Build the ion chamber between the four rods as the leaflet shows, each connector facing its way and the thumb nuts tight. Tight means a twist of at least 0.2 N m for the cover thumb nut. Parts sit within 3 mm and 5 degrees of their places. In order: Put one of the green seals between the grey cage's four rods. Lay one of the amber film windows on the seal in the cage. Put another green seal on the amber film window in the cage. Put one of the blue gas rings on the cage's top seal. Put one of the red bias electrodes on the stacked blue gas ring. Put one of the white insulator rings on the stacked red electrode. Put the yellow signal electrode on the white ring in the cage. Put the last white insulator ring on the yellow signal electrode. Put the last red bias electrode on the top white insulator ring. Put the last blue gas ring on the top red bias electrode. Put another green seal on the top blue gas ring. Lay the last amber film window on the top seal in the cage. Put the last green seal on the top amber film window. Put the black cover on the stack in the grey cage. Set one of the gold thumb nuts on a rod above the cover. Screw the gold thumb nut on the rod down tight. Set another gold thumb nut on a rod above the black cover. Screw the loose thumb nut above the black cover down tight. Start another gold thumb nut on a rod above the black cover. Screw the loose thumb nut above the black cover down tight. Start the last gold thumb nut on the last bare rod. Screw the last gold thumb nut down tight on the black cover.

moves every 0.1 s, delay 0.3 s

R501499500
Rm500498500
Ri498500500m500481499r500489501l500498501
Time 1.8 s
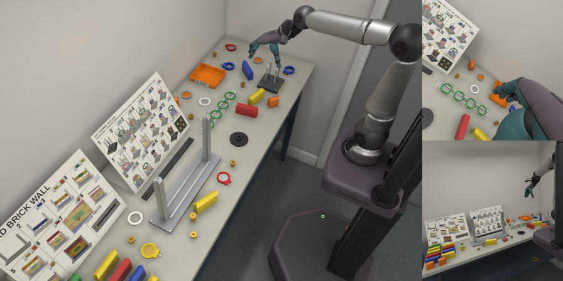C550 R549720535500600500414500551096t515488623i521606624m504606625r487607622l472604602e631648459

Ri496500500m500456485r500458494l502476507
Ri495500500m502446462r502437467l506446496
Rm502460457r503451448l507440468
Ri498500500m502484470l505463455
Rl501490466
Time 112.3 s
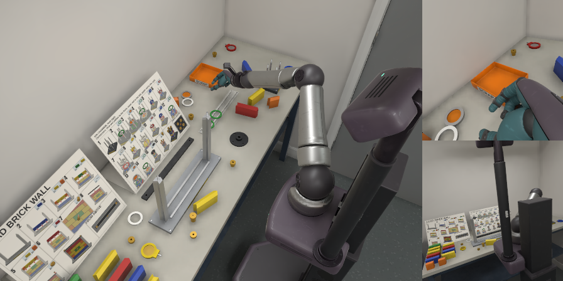C550 R501790580429570505510503600024t515520625i516574626m506543575r490540566l479539560e580706490

R476459442500514499500
R477463441501514499500
R480468449501513500500
R486474460501511500500e458474444
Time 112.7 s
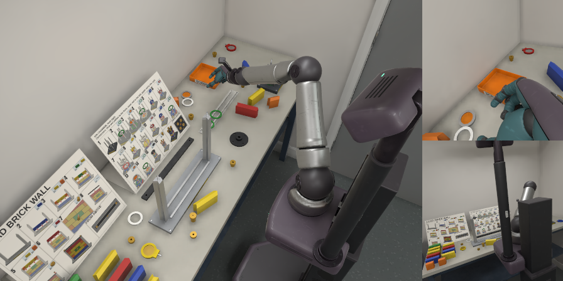C550 R496776570430570511519503598033t515514624i515579626m506543575r490540566l479539560e571689479

R493483476
R497491487500504500500
hold
hold
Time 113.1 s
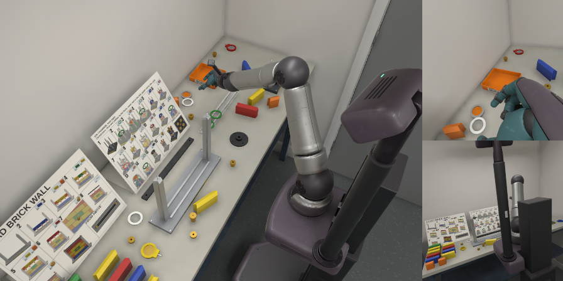C550 R489766555432570522532502595033t515514624i515579626m506543575r490540566l479539560e555676459

hold
hold
R496494490500503500500
R492488481500505500500
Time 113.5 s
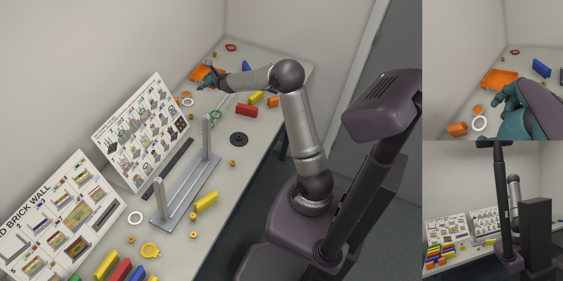C550 R489764552433570524536502593033t515514624i515579626m506543575r490540566l479539560e552674454

R488483473500507500500
R488481470500509500500
R488481469500509500500
R487481467500510500500
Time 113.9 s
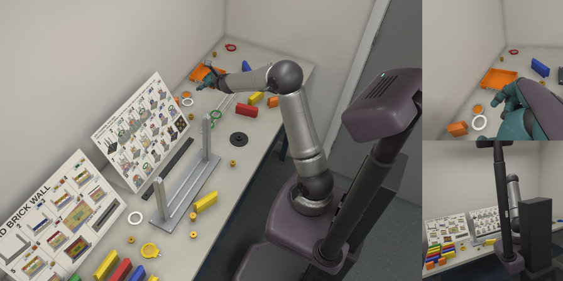C550 R488763550434571525538502593033t515514624i515579626m506543575r490540566l479539560e549673451

R484477459500512500500
R480471450500515500500
R476466443500517500500
R474464439500518499500
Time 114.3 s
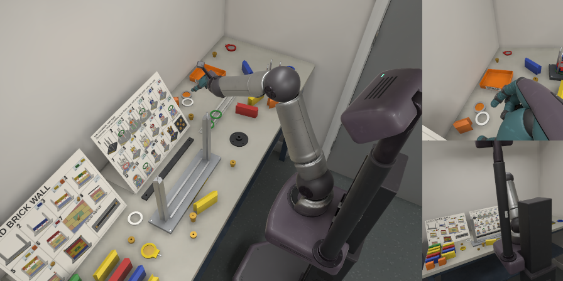C550 R483756541436570532546502589033t515514624i515579626m506543575r490540566l479539560e546670441

R473464437499518499500
R473465437499517500500
R472470435500516500500
R472476434500515500500
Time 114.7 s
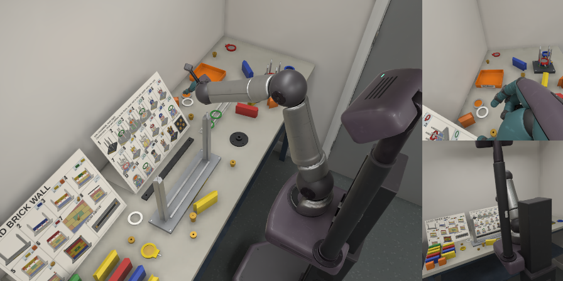C550 R476747526442570542560502580033t515514624i515579626m506543575r490540566l479539560e548666432

R471484432500515500500e477507482
R470490431500514500500
R469495431500512500500
R469497431501510500500
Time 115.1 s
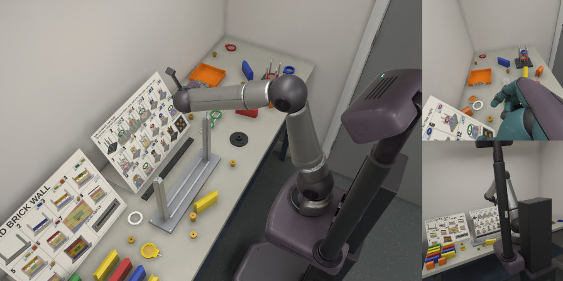C550 R468738507451570551573502568033t515514624i515579626m506543575r490540566l479539560e547666426

R470499431501509500500
R471500431500507500500
R471500432500506500500
R471500432500504500500
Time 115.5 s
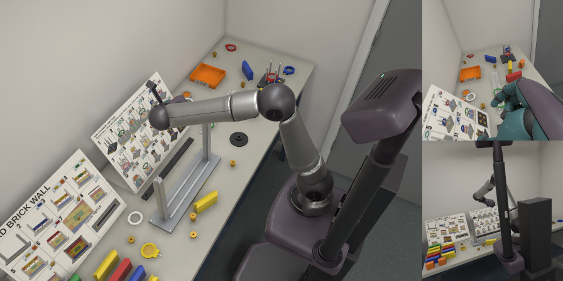C550 R458735486459571557582502557033t515514624i515579626m506543575r490540566l479539560e538669421

R471500432
R471499432
R472499432
R472499432e471529469
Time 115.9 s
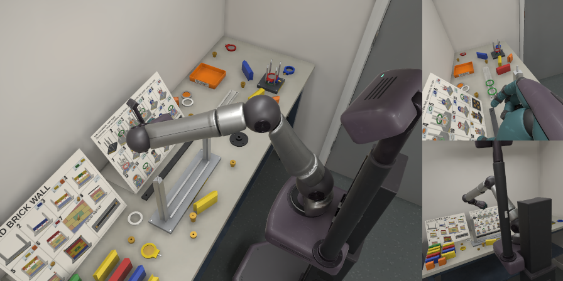C550 R448735465463571560586501551033t515514624i515579626m506543575r490540566l479539560e528674416

R472500432500499500500
R472502433500498500500
R474510436500497500500
R477521442500496500500
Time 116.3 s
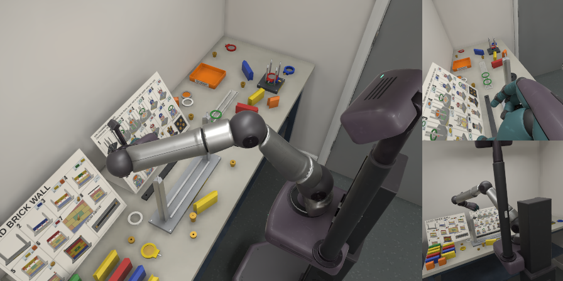C550 R439735444464571561586501551033t515514624i515579626m506543575r490540566l479539560e519682409

R483539457500496500500
R490555473500496500500
R496566487
R500571495500498500500e488522494
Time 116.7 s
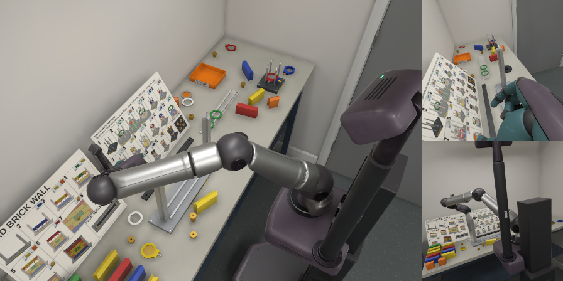C550 R429738423463571560585501552033t515514624i515579626m506543575r490540566l479539560e511693399

R501573499e488524494
R502574500500499500500
R502574500500500500500
R502573500500501500500
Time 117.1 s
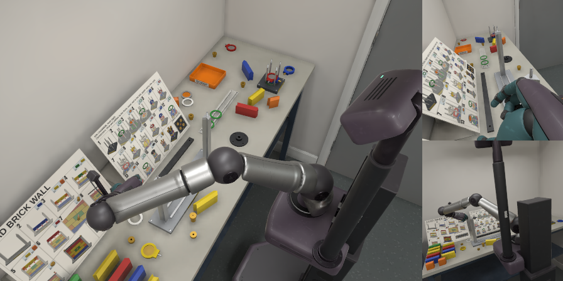C550 R426756417461571559583500555033t515514624i515579626m506543575r490540566l479539560e506701395

R502569500500502500500
R501563501500503500500
R501553501500503500500
R501541501499503500500
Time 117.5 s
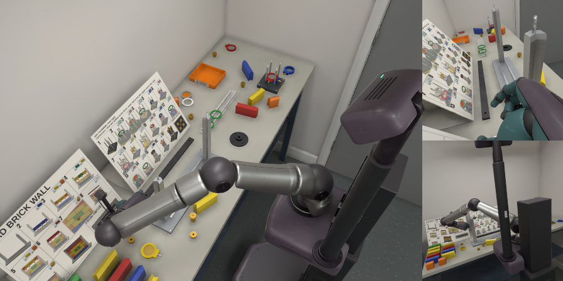C550 R426779416461571559583500555033t515514624i515579626m506543575r490540566l479539560e501710394

R502526500
hold
R502505500
hold
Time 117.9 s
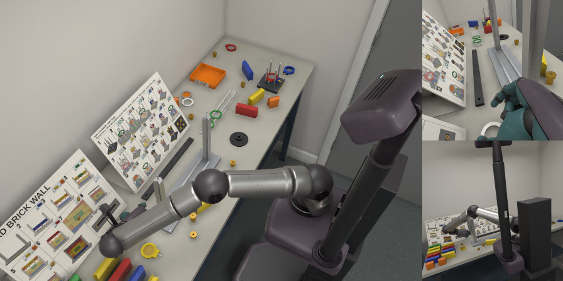C550 R426797417463570560585499553033t515514624i515579626m506543575r490540566l479539560e497723393

hold
hold
hold
hold
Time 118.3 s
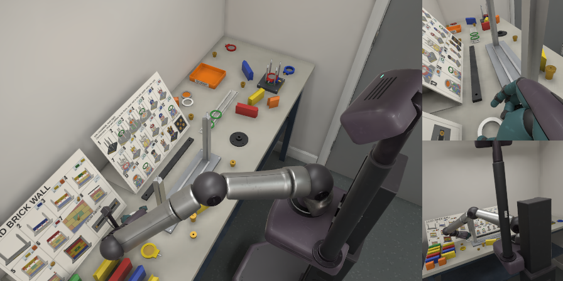C550 R426801416463571560586500552033t515514624i515579626m506543575r490540566l479539560e496725393

R502499501
R502499502
hold
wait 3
R502507501
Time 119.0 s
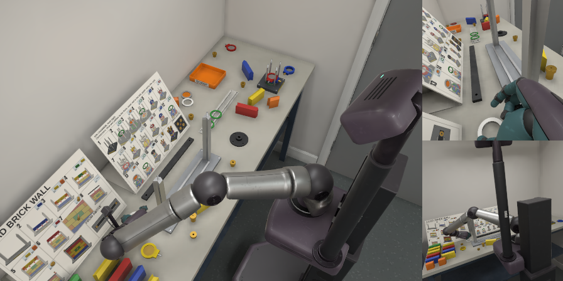C550 R426801417463571560585500552033t515514624i515579626m506543575r490540566l479539560e496725393

R502515502
R502523502
R502525502
R502523501
R502519501
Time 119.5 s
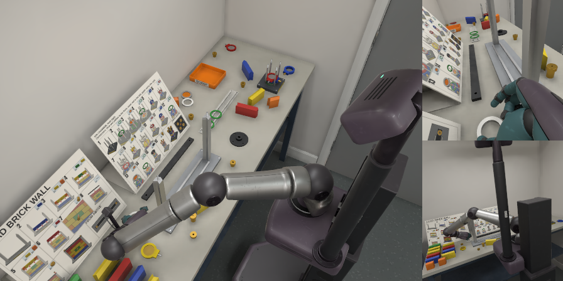C550 R427804417464571560585500552033t515514624i515579626m506543575r490540566l479539560e496726394

R501512501500500501500
hold
hold
Rt500506500i500495500
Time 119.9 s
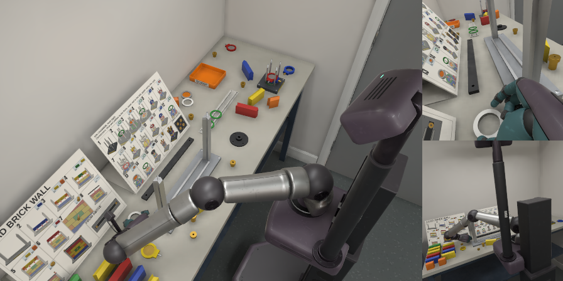C550 R427811417464571560586500552033t515514624i515579626m506543575r490540566l479539560e495731394

hold
Rt500505500i500494500
Rt500504500i500494500
Rt499504500i499494500
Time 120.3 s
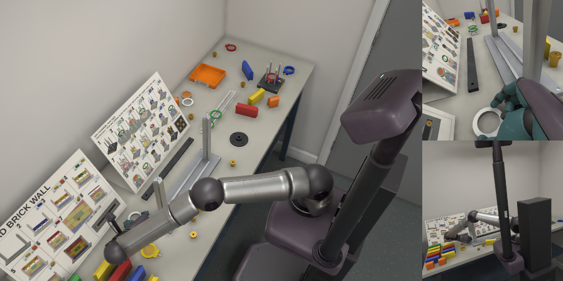C550 R426812418463571560586500552029t515517624i515577626m506543575r490540566l479539560e495733393

Rt499504500i499496500
Rt500505499i500493498m500500499
R502500500t501517496i502481495m500500497r500500498l500500498
Rt502528491i504470490r500500497
Rt503532489i505468488m500500497r500500497l501500497
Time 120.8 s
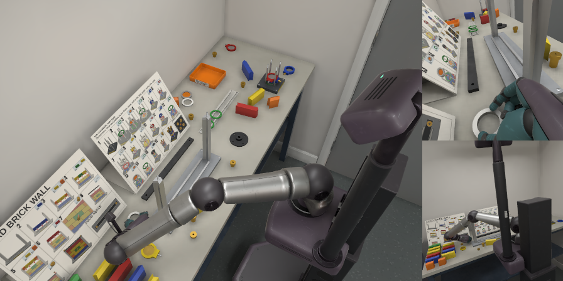C550 R427812418463571560586500552023t515520625i515573626m506543575r490540566l479539560e495733393

Rm500500497r500500497
Rt502529491i503471490m500500497r500500497l501501497
Rt502523494i498475492m500500497r500500497
Rt502526492i498472490m500500497r500500497l500500498
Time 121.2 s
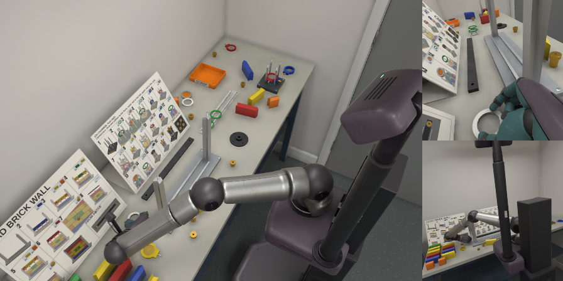C550 R427812418463571560586500552023t516520625i517572626m506543571r490540564l479539558e495732393

Rt503529491i501469489m500500497r500500497l500500498
Rt503531490i503468488m500500497l500500498
Rm500500497r500501498l500501498
R501498501i498469488m500501498
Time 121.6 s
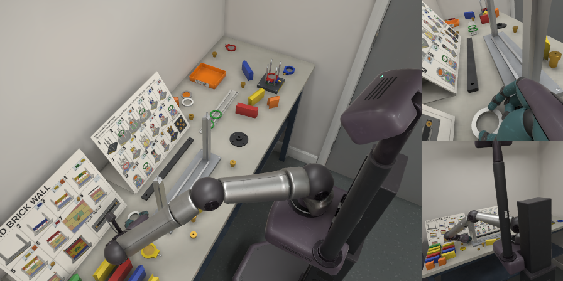C550 R427812417463571560586501552022t515521624i517572626m506543567r490540560l479540554e495732394

R501488501i491472489l500501499e502494496
R502474500i493471488m500501499r499501499l500501499
R501455500t504528492i499472490
R502440501500499500500t503520495i500480494m500501499l500501499
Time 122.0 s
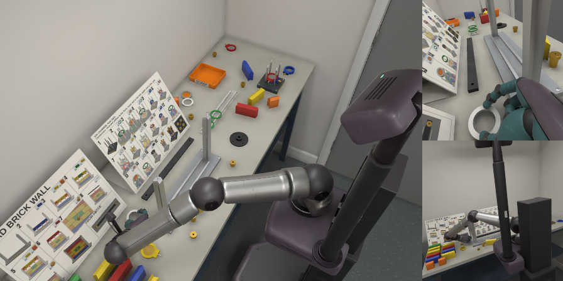C550 R427811417463571560586501552020t514522624i527569626m506544564r491541557l479540552e495732394

R502431501500498501500t503514497i498485496r500501499
R502426501500498501500
R502423501500497501500r500502499
R502422501
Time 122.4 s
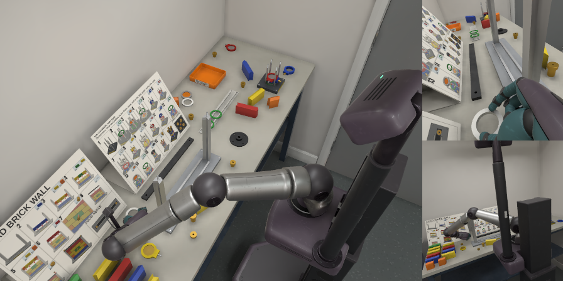C550 R427801417463571560585501552023t513520625i516571626m506545563r490541557l478541551e496724393

R503421501499497501500e520458502
R503422500
R503422500499497501500
R503422502
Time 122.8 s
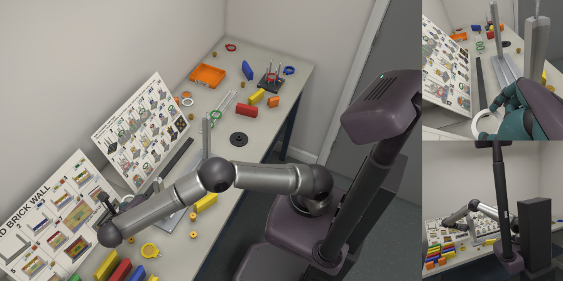C550 R427778418460570559584501555024t515520625i515571626m506545562r490543555l478542551e502709395

R507425510500497501500
R511432518
R511452518500498501500
R508472512
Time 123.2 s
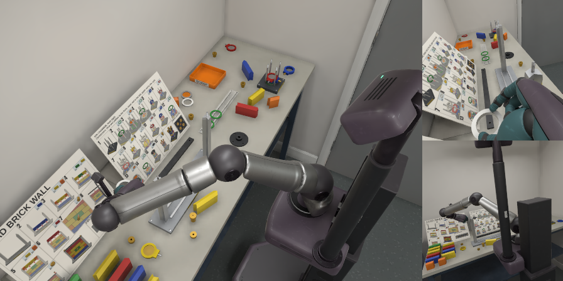C550 R427754417458571557582503557024t515520625i515571626m506545562r490543555l478542551e508697396

hold
hold
hold
hold
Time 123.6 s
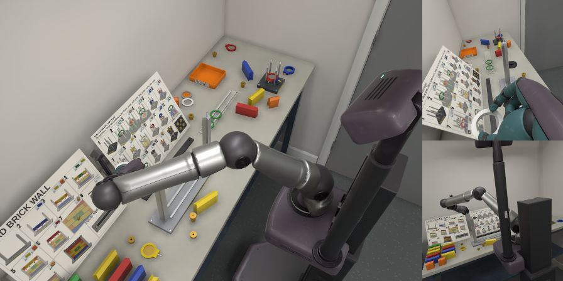C550 R429737422456571556581504559024t515520625i515571626m506545562r490543555l478542551e514689400

R512497521500499501500
R523495541
R532495560499498501500e535463527
R536496566499497501500t501517497i502484496
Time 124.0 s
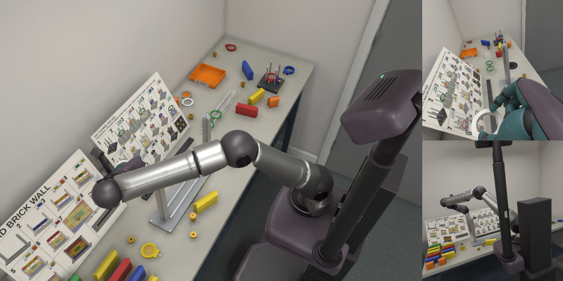C550 R429736422456571556581504559024t515520625i515571626m506545562r490543555l478542551e514688400

R537498568499497501500t502520495i503481494
R538499568499497501500t502523494i503478493
R538499569t502527493i504475492
R538499570499498501500t502530491i504472490
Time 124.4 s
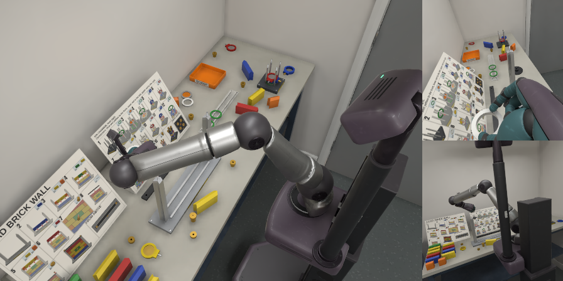C550 R438735439454570554579505561024t515520625i515571626m506545562r490543555l478542551e523679407

R538499570499498501500t503533490i505470489
R538499569499497501500t503529491i504473490
R538499569t503531490i502471489
R537499569499497501500t504532490i499470488
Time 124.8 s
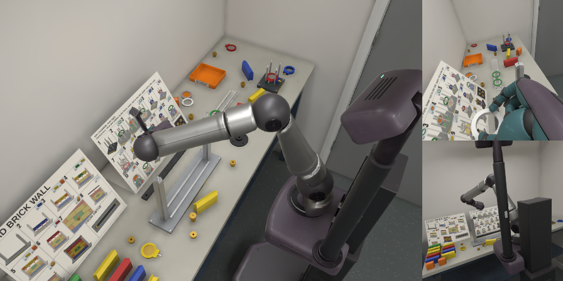C550 R449735460452570552577506563024t515520625i515570626m506545562r490543555l478542551e535670414

R537499569
R538499569499497501500t503525493i504477493
R538499569t503527492i504475492
R538499570499497501500t503530491i505473490
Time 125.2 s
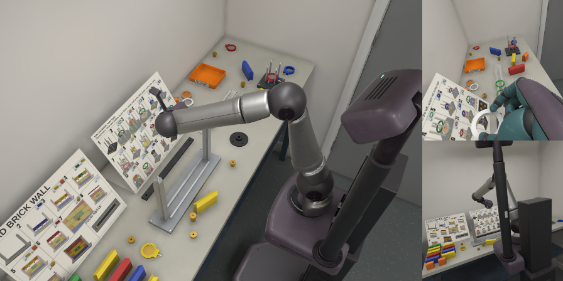C550 R460735482449570550575508565024t514520625i514570625m506545562r490543555l478542551e545665420

R538499569499497501500t503533490i505470489
R538498569499497501500e510498510
R539499568
R541499567500497501500
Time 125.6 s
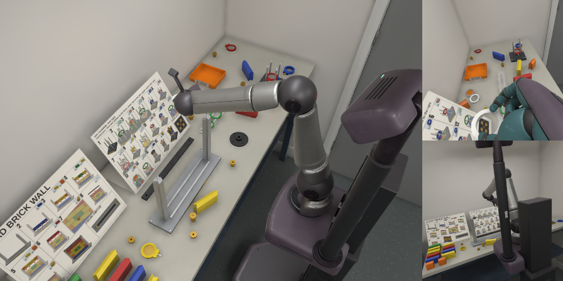C550 R472735503447570548573509567023t515520625i515570625m506545562r490543555l478542551e552663424

R546500564
R551502560500497501500
R555505555499497501500
R557509552
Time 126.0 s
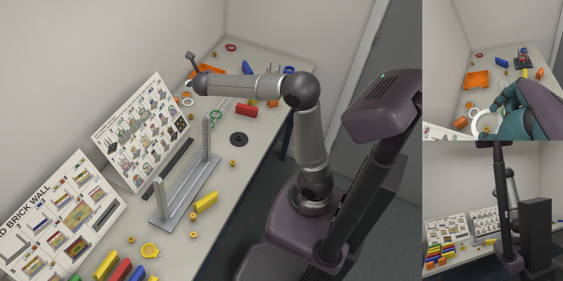C550 R483735524445570546571510570024t515520625i514570625m506545562r490543555l478542551e555663427

R558513551499498501500t503530491i505473490
R558516551500498501500t503528492i505474491
R558517551500497501500t501519495i503482495
R558517551500497501500t501520495i502481495
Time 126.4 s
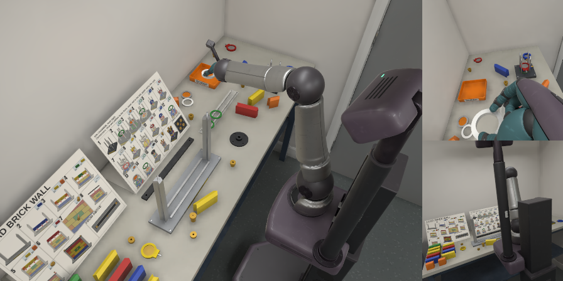C550 R500737541444570543569511572024t515520625i514570625m506545562r490543555l478542551e558663432

R558517550499497501500t501515497i501486497
R557517550t501517496i502484496
R558517550499498501500t501515497i502485496
R558518550500497501500
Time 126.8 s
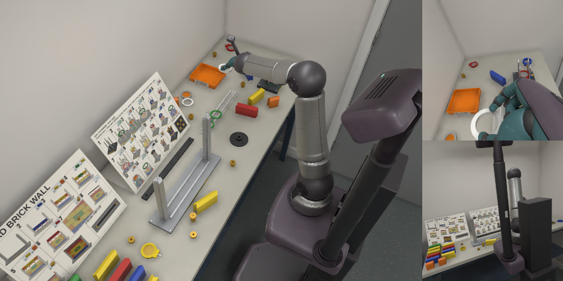C550 R517743556442570541567513574023t515520625i515571626m506545562r490543555l478542551e562664440

R558517550500497501500
R558517550500497501500e558528546
R558516550500498501500
R558516550499498501500
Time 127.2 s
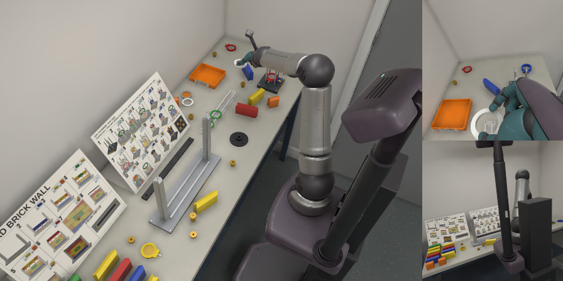C550 R535749572440570538564514575024t515520625i516571626m506545562r490543555l478542551e571669453

R558516550499498502500t501517497i501484496
R557517550500497502500t501515497i501486496
R558518549500497502500
R557520548t501517496i502484496
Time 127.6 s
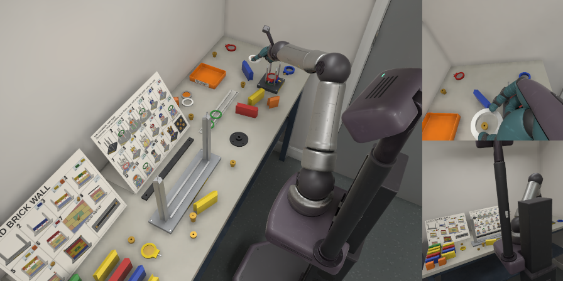C550 R552755587439570536562515577024t515520625i516570626m506545562r490543555l478542551e589678467

R551527541500498501500t502520495i503481495
R541535533t501519496i502483496
R528538522500498501500t501517496i502484496
R516536512
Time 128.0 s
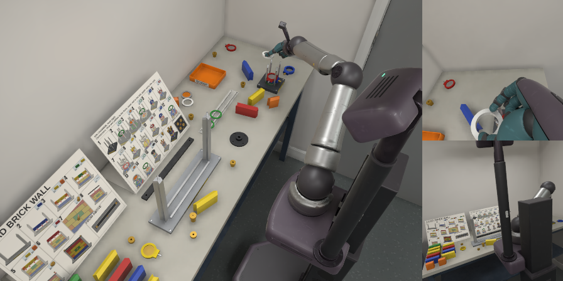C550 R569760603436570533559517579024t515520625i515571625m506545562r490543555l478542551e606695478

R508524505500499500500t501515497i502485496
R503513501
hold
hold
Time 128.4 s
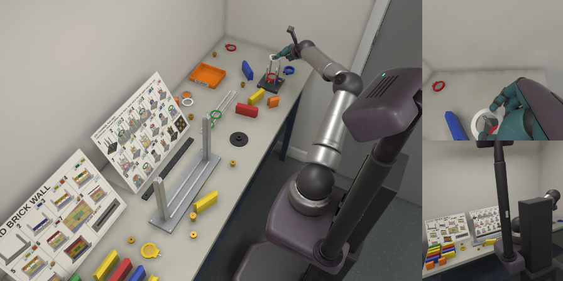C550 R578772610435569531557518580024t515520624i515571626m506545562r490543555l478542551e613711485

hold
hold
hold
hold
R499499498
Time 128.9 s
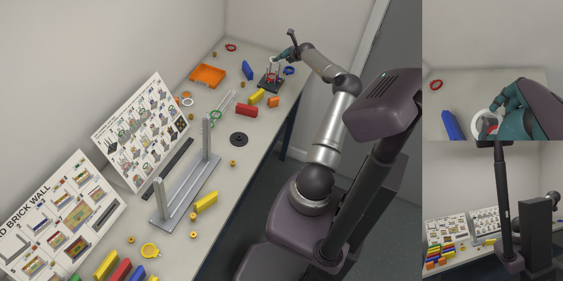C550 R579774610435570531557517580024t515520625i515571626m506545562r490543555l478542551e614713486

R499499497
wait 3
R500501499499500500500
R500503500
R500505500
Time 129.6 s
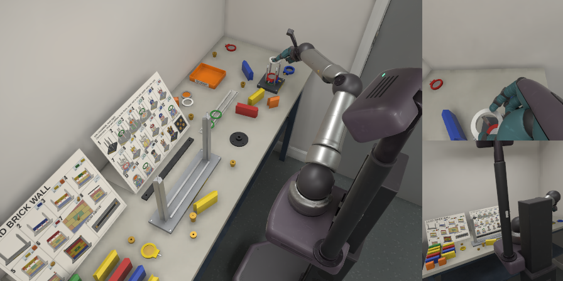C550 R578774610435570531557517580024t515520625i515571626m506545562r490543555l478542551e614713486

R500507500499500500500
R500509499
R500511498
R500512498
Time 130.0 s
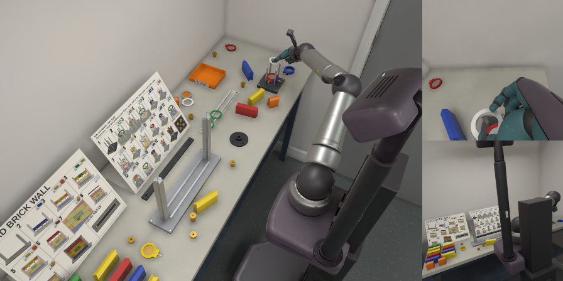C550 R578775610435570531557518580024t515520625i515571626m506545562r490543555l478542551e613714486

R500511498
R500510498
R500508498
R500505498
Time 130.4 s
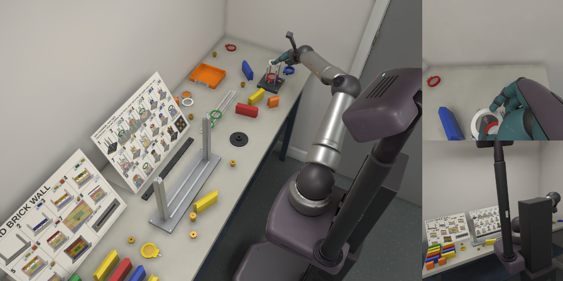C550 R578779610435570530557519580024t515520625i515571626m506545562r490543555l478542551e613715487

R500503499
R501502500
R501501501
hold
